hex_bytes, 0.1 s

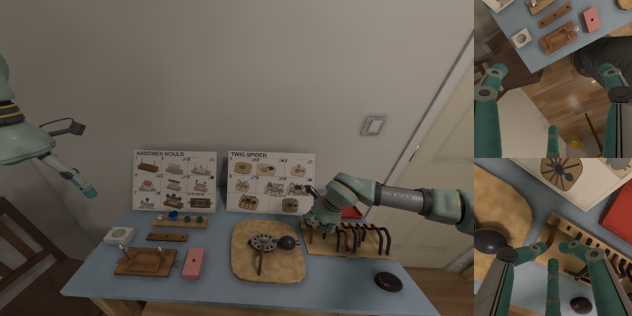R 304 519 407, 2 96 29, 100 0 -5, 23, tips 0 -19 146, 17 9 147, -17 10 147. L -395 231 256, 0 100 0, 100 0 -1, 142, tips 0 82 147, 71 -41 147, -71 -41 147. Base. Camera 627, 0 50 87, 100 0 0

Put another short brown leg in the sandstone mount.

7F37FE82C800800800D6F800800800800800800800800800800800800800800800000800800800800800800800800800800800800
